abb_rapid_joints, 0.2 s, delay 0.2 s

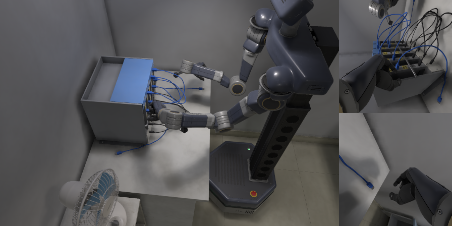R joints -45 23 53 86 -69 -115 50, 335 -295 114, -57 -5 -82, 5 -100 2, 11, tips 15 28 124, 15 65 125, 6 43 75, -10 41 66, -21 39 60. L joints -12 36 36 89 35 -97 -120, 588 164 252, 71 -9 -69, 8 100 -4, 9, tips 15 -30 124, 15 -64 125, 7 -43 74, -10 -40 66, -22 -39 59. Torso joints 630. Base. Camera 391 948 1234, 8 -63 -77, -99 -11 -2
T_ROB_R: MoveAbsJ [-45.2,23.4,53.0,86.0,-69.0,-115.4,50.1], vmax, fine, tool0;
T_ROB_R: g_MoveTo 11.1;
T_ROB_R: Set_thumb [14.7,28.0,124.4];
T_ROB_R: Set_index [14.9,64.9,125.4];
T_ROB_R: Set_middle [6.4,43.4,74.5];
T_ROB_R: Set_ring [-9.9,40.6,66.1];
T_ROB_R: Set_little [-21.4,38.8,59.7];
T_ROB_L: MoveAbsJ [-12.2,35.7,35.6,89.2,35.3,-97.3,-119.9], vmax, fine, tool0;
T_ROB_L: g_MoveTo 8.6;
T_ROB_L: Set_thumb [15.3,-30.1,124.3];
T_ROB_L: Set_index [15.3,-64.0,125.4];
T_ROB_L: Set_middle [6.6,-43.4,74.3];
T_ROB_L: Set_ring [-9.6,-39.9,65.9];
T_ROB_L: Set_little [-21.6,-38.7,59.3];
Set_torso [630.1];
Set_base [0.0,0.0,0.0];

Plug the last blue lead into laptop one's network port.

T_ROB_R: MoveAbsJ [-39.2,31.4,60.5,59.9,-77.7,-105.5,57.6], vmax, fine, tool0;
T_ROB_R: g_MoveTo 11.0;
T_ROB_R: Set_thumb [14.6,28.0,124.3];
T_ROB_R: Set_index [14.6,65.1,125.4];
T_ROB_R: Set_middle [6.4,43.3,74.6];
T_ROB_R: Set_little [-21.2,38.8,59.8];
T_ROB_L: MoveAbsJ [-12.2,35.6,35.6,89.2,35.4,-97.2,-120.0], vmax, fine, tool0;
T_ROB_L: g_MoveTo 8.8;
T_ROB_L: Set_thumb [15.8,-30.0,124.3];
T_ROB_L: Set_index [15.1,-63.8,125.4];
T_ROB_L: Set_middle [6.5,-43.5,74.4];
T_ROB_L: Set_ring [-9.6,-39.9,65.8];
T_ROB_L: Set_little [-21.3,-38.7,59.1];
Set_torso [631.1];
Set_base [0.2,0.0,0.0];
